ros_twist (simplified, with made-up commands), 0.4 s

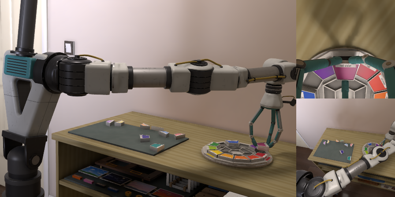R 647 -639 56, 0 1 -100, -100 -5 0, 34, tips 0 -15 199, 12 6 199, -37 20 200. Base. Camera -776 -1072 494, 80 56 -19, 58 -81 4

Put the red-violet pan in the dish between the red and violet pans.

twist: {linear: {x: 0.000, y: 0.000, z: 0.000}, angular: {x: -0.01, y: 0.00, z: 0.00}}
gripper: {position: 0.019}
thumb: {thumb_x: 0.000, thumb_y: 0.000, thumb_z: 0.000}
index: {index_x: 0.000, index_y: 0.000, index_z: 0.000}
middle: {middle_x: 0.000, middle_y: 0.000, middle_z: 0.000}
cmd_vel: {linear: {x: 0.000, y: 0.000}, angular: {z: 0.000}}
